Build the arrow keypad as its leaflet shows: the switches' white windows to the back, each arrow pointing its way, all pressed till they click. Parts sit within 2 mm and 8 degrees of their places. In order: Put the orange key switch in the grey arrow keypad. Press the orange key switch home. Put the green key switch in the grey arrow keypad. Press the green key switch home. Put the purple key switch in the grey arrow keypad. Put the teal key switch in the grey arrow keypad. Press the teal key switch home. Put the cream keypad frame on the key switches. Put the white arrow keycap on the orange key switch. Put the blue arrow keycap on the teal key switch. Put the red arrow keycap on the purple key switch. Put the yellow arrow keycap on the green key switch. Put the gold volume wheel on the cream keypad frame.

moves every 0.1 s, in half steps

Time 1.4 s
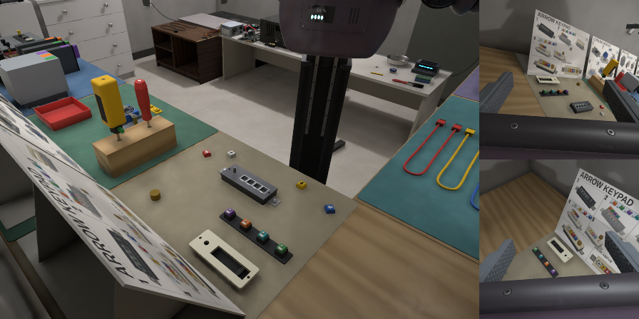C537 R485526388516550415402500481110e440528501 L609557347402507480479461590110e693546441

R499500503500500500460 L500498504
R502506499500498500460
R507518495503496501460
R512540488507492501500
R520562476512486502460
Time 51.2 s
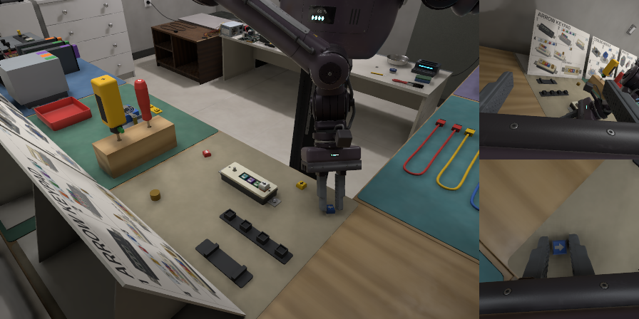C537 R554622370505587451400500491017e491520421 L609557346402507480479461590110e693546441

hold
hold
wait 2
R498482501
R495464504497502499500e499478503
R476448515497512499500e487466510
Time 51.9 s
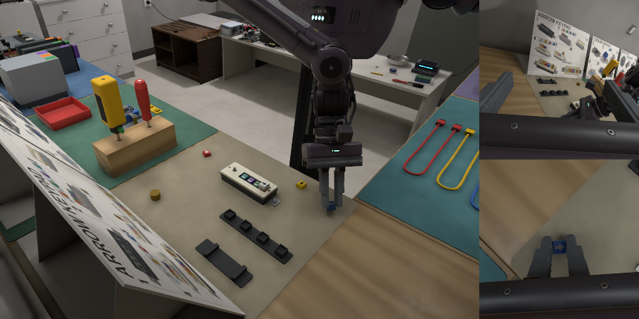C537 R554619370504587450400500491017e490517421 L609557346402507480479461590110e693546441

R451440523500526500500
R427458533502538499500
R412480542500546500500
R404494546501548502500
R404498546501550502500e476494515
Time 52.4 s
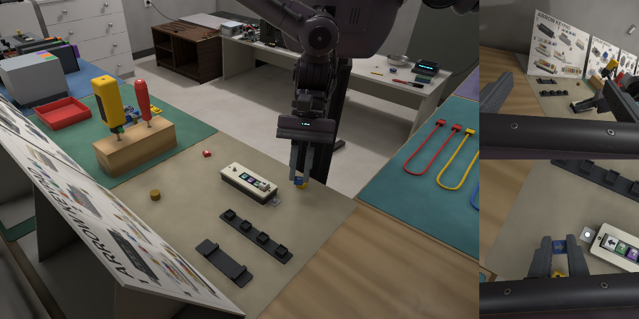C537 R534609379487587452404501526017e480512426 L609557347402507480479461590110e693546441

R405500547501550502500e476494515
R408502548501550502500e480486515
R417506544500546500500e490480513
R429508537501538502500e487492510
R454512524501524502500e491504504
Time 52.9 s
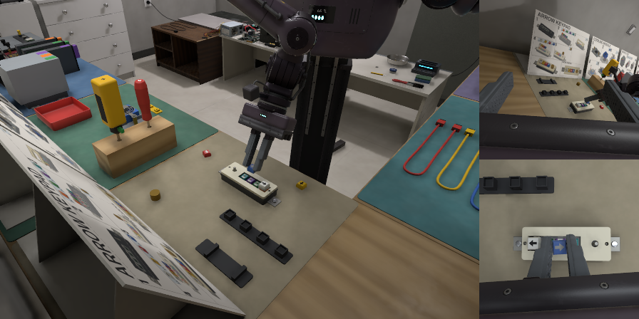C537 R511610390468587462424500565017e475508431 L609557347402507480479461590110e693546441

R478516514500510500500e497510499
R492510506500504500500e501506497
hold
hold
hold
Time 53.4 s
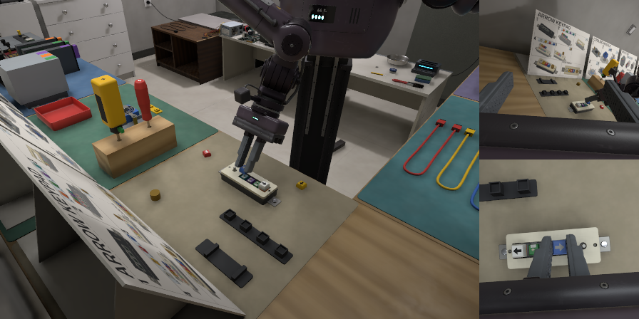C537 R508613392466587464427500569017e474509430 L609557347402507480479461590110e693546441

R499506503
R501512502
R501514502
R499512503
R500512504
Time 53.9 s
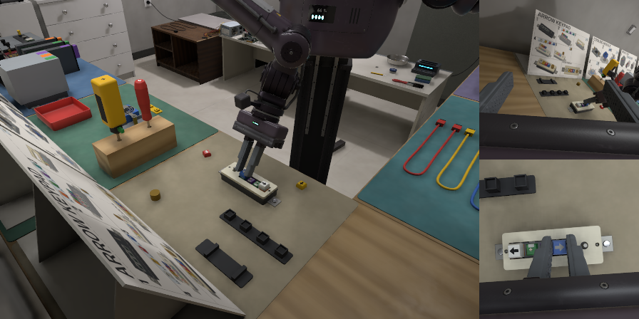C537 R508616392465587464427500568017e475511430 L609557346402507480479461590110e693546441

R501512506
R501512506
hold
hold
R500504504
R499500503502500499510
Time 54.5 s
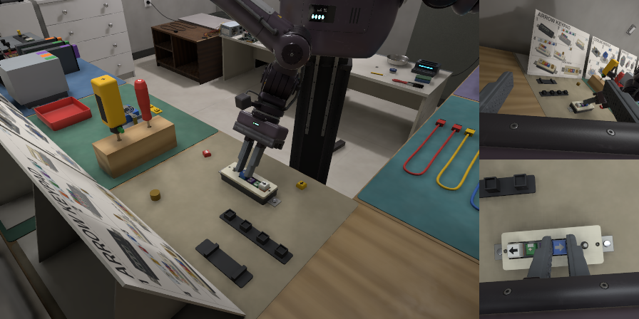C537 R508616392465586463427500568017e475512429 L609557347402507480479461590110e693546441

hold
R499498503
hold
hold
hold
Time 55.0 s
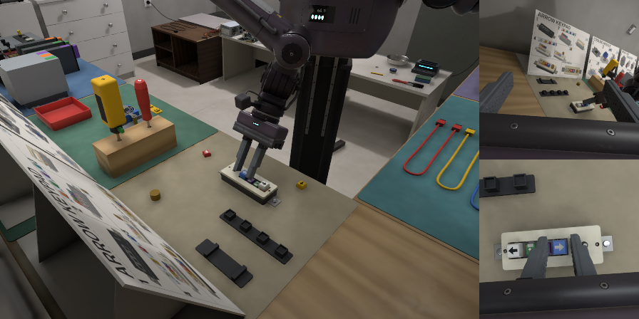C537 R508616392465586464427499568027e475512429 L609557347402507480479461590110e693546441

R499496503499500498505
R496486506
R488476514500504500500
R468476538502516499500e495460518
R450482561503524497500e481464528
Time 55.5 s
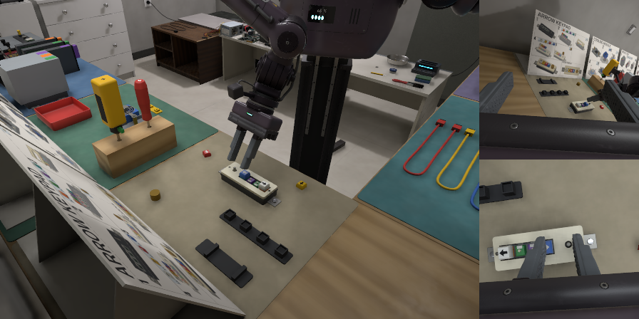C537 R503612397463587467433500574032e473507432 L609557346402507480479461590110e693546441

R440490574503528497500e463484535
R437498575503530497500
R436502573501530497500
R440508574501530497500
R452520560502524499500
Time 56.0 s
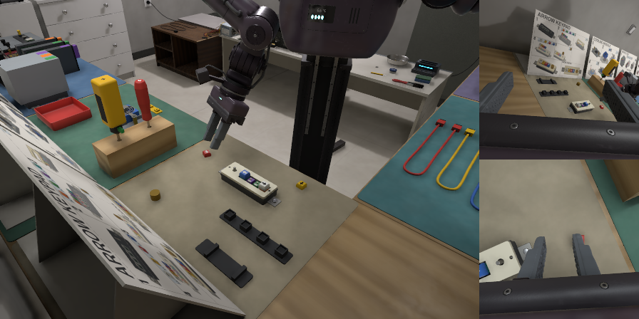C537 R487612417459589479456501590032e461505444 L609557347402507480479461590110e693546441

R465532545502518499500
R481532526
R493524509
R499512503
hold
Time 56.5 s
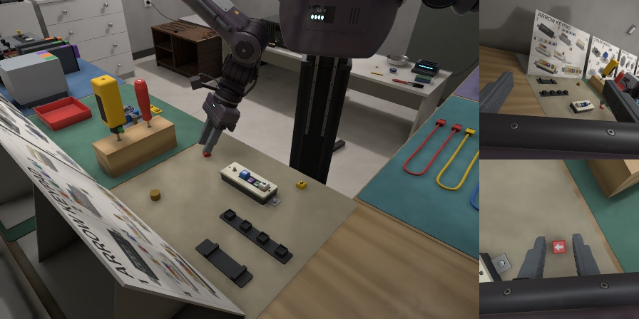C537 R483619421458589482461500592032e458510445 L609557346402507480479461590110e693546441

hold
hold
R498510501
R499520498e506506489
R500518500
R499510503
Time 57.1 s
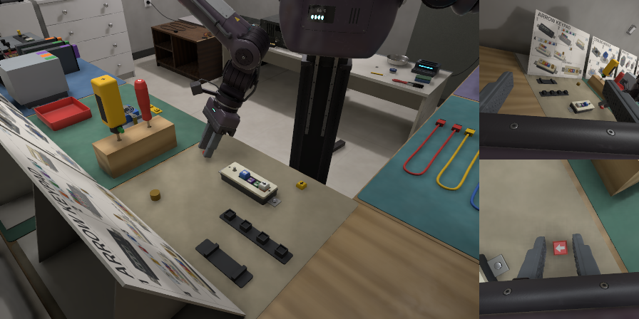C537 R483622421458589482461500592032e459511444 L609557346402507480479461590110e693546441

R499504503
hold
hold
R499500503502498499475
hold
hold
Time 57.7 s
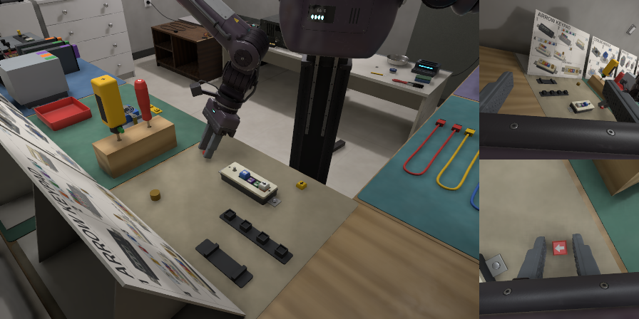C537 R483623421458589483460499592032e458512444 L609557347402507480479461590110e693546441

hold
hold
hold
hold
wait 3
R501480502
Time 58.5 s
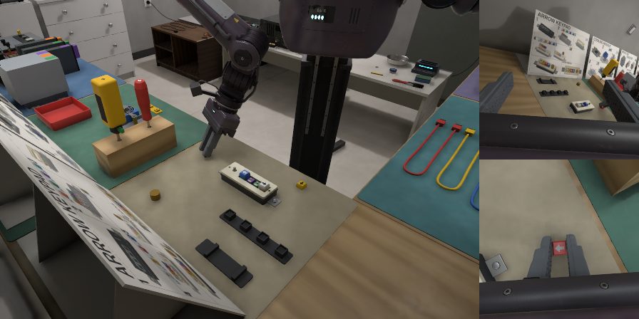C537 R483623421458589483460499592017e458512444 L609557347402507480479461590110e693546441

R502462499498496501500
R511450484497474499500
R523446468500450500500
R533460460500434500500
R539480455500426500500e458528553
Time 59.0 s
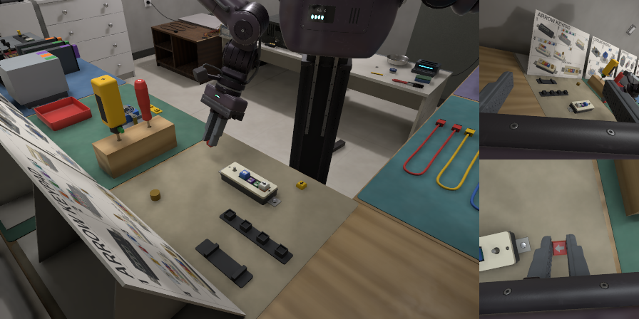C537 R488611415467589469432500573017e455505452 L609557347402507480479461590110e693546441

R540492452499424498500e441568571
R539498455499424498500e447574575
R537500456498424501500e464554563
R538498457497424499500e479530546
R543498458499424498500e487514532
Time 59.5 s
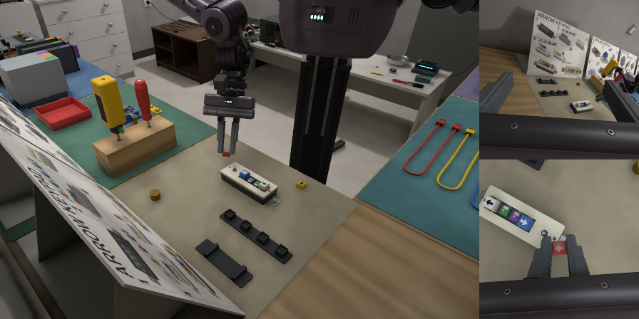C537 R500610402495589455400499509017e443519468 L609557347402507480479461590110e693546441

R544500460499422498500e495506513
R542502460499422498500e503500492
R539504464499426498500
R537504469499432498500
R531506476499442498500
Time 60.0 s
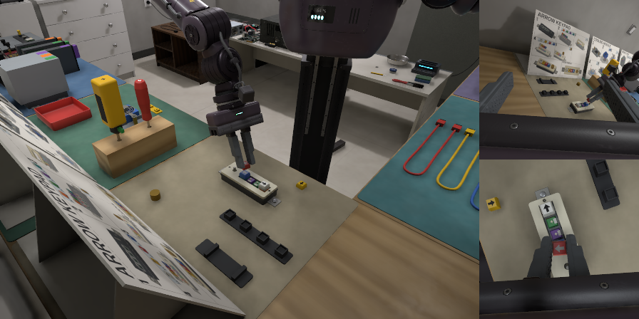C537 R511610391526589463419500442017e444519466 L609557347402507480479461590110e693546441

R520512485500462500500
R510514493500480500500
R502508499
R499502503
hold
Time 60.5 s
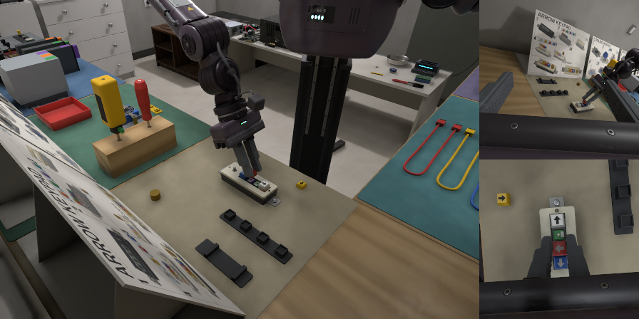C537 R514613388533589469431500427017e446519461 L609557347402507480479461590110e693546441

R499500503
R499502503
R499508503
R498512505
R498512505
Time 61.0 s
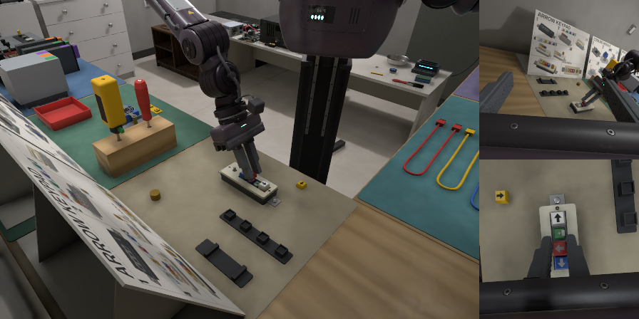C537 R514615389533589469431500428017e446520461 L609557347402507480479461590110e693546441

R499512503
R499514503
R498514505500498500500
R499512507
hold
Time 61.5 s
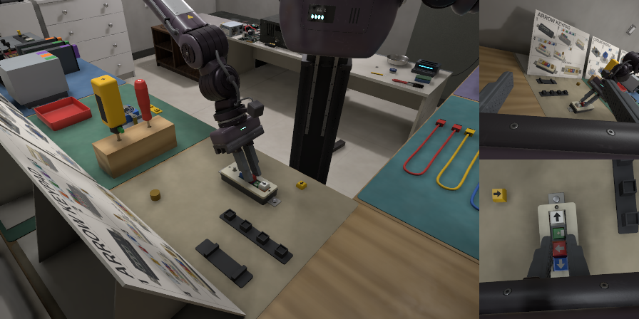C537 R514617388533589468432499427017e446521461 L609557347402507480479461590110e693546441

hold
R500506504
R499500503503500501510
hold
hold
hold
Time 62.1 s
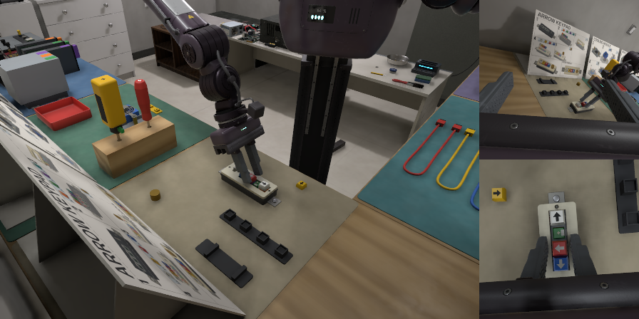C537 R514617388533589469432500427027e446521460 L609557346402507480479461590110e693546441

R501496502500500500505
R505482502
R515470504499500498500e505484496
R547474504e513484475
R580484505497500499500e526492450
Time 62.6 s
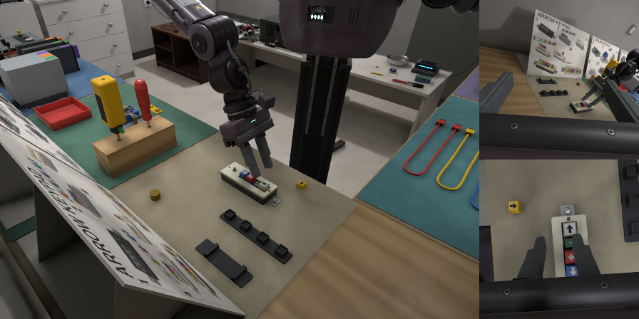C537 R522612389533589469432500427032e447518458 L609557347402507480479461590110e693546441

R596494505497500499500e536498437
R596500505498500496500e543502434
R579516505e538514442
R559530505497500499500e535524450
R529532503
